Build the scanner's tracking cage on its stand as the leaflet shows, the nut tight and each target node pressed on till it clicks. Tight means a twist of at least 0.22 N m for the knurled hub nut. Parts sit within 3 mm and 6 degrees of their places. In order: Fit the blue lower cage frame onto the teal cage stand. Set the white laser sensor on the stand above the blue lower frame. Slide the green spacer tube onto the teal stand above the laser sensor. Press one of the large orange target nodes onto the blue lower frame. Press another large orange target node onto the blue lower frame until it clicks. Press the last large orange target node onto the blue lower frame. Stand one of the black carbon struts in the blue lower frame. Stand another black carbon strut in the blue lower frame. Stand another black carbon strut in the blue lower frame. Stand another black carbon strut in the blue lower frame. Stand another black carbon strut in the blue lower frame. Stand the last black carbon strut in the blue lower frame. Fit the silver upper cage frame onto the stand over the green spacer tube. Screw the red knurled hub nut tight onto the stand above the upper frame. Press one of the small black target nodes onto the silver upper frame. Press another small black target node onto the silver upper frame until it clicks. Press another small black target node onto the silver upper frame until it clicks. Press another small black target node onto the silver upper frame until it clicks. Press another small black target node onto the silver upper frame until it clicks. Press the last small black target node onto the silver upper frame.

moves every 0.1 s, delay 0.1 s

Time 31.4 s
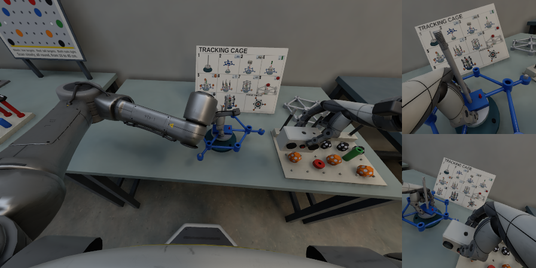C550 R577579317469595502509501600045t513519634i525580636m507581635r489547561e654572246 L523608348533595497494499400034t513484634i517414636m507453572r489455563e416564334

Rt508546483 Li499501500m500500506r500501506
Rt508547483
Rt508547483 Lt500500501
Rt508547483 Lt500499501m500500501r500500501
Rt507546483 Lt500498501
Rt507546483 L499499499t500498500
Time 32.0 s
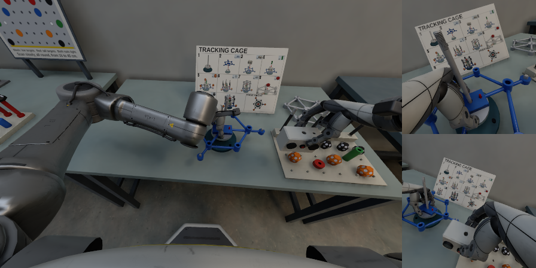C550 R577579317469595502509501600045t513519634i525580636m507581635r489547561e654572246 L523607348533595497494499400038t512488634i516413636m507453580r489457571e416564334

Rt507546483 Lt500497500
Rt507547483
Rt507547483 Lt500498500
Rt507546483 Lt500497500
Rt507546483
R498492499t507546483i498476493 L497495499t500498499e498494500
R497483500t507547483 L493487499e494488500
R490472504t507547483 L484477500e485482498
R480464510t507546483 L475470501t500501500e477477495
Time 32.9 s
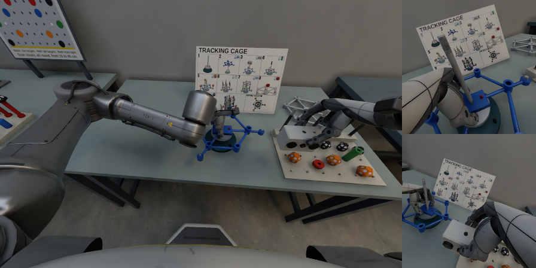C550 R577575317469595502509501600045t513519634i526580636m507581635r489547561e654566250 L522605348533594497494499400034t513484634i516413636m507453580r489457571e413560333

R471461516t507546483e497441538 L467468503500499501500
R466466518t507546483 L463472504500498502500
R464470520t507547483 L461475505500496502500
R459473524t507547483 L456476507500494503500
R454474526t507547483 L452476509500494504500
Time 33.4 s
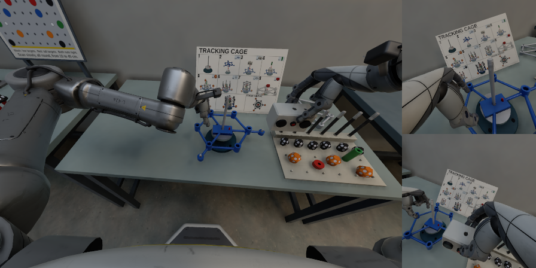C550 R562559327469595502509501600045t513519634i526580635m507581635r489547561e648546277 L504591351531595499498500400035t513484634i516413636m507453580r489457571e397548327

R452476526t507546483 L449476509499493505500
R452478525t507546483 L449476508499493505500e466473475
R454481525t507546483 L449475506500493505500e467472472
R456484524t507547483 L449476505500493505500e469475470
R460489522t507547483 L450476503500493505500e471478469
